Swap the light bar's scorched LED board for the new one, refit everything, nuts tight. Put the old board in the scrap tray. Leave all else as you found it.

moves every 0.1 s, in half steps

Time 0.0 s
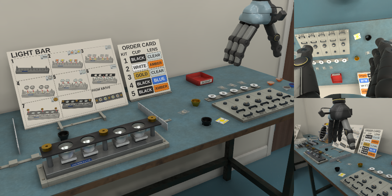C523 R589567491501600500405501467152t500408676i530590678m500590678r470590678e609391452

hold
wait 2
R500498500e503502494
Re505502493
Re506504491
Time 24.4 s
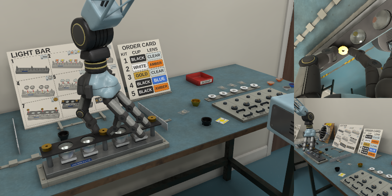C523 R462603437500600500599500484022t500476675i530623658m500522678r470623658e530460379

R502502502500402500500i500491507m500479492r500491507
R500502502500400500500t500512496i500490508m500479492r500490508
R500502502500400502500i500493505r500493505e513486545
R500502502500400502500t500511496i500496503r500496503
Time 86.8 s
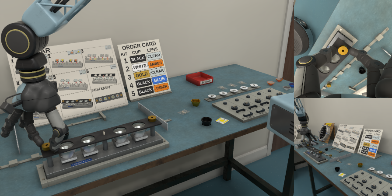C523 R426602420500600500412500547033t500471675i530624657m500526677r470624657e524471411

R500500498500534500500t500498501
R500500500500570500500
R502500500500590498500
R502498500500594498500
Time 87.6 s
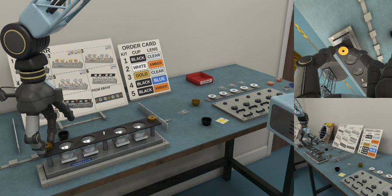C523 R426602419500600499516501599036t500469676i530624657m500528678r470625657e522471398

R502500500500596498500
R502500500502596500500
R500500500502594500500
R500500500500594500500
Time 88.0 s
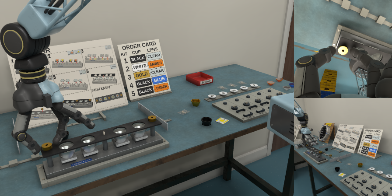C523 R426602419500600500577500563036t500469676i530624657m500528678r470625657e520472389

R500500500500594498500
R502500500500594498500
R500500498500594500500
R500500500500592500500
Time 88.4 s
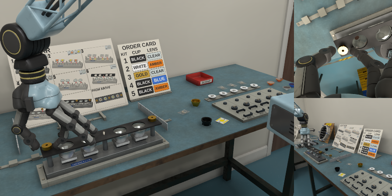C523 R426602419500600500600500497036t500469676i530624657m500528678r470625657e519475381

R502500500500570500500
R502500500500534500500
hold
hold
hold
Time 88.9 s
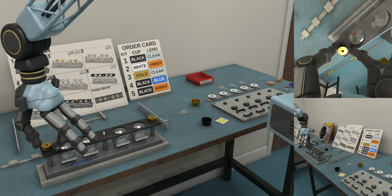C523 R426602419500600500597500474036t500469676i530624657m500528678r470625657e518476378

hold
R500502500t500501500m500499500
Rt500504500m500496500
R500502500
Rt500504500m500496500
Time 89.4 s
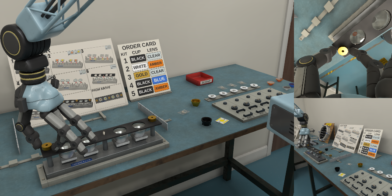C523 R426603419500600500597500474031t500472676i530624657m500525678r470625657e518477378

R502500500500498500500t500504500m500496500
Rt500504500m500496500
R502500500500496500500t500499500m500496500
R502500500500490500500t500501500m500498500r500500501
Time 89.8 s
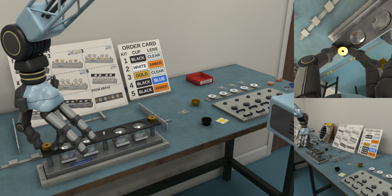C523 R426603419500600500597500476025t500474676i530624657m500522678r470625657e518476378

R500500500500460500500t500504499i500496503m500494498r500497503
R500498500500426500500t500505499i500494505r500495505
R500498502500410500500t500507498i500492506m500492497r500493506
R500498502500408500500t500507498i500492506m500491497r500492506
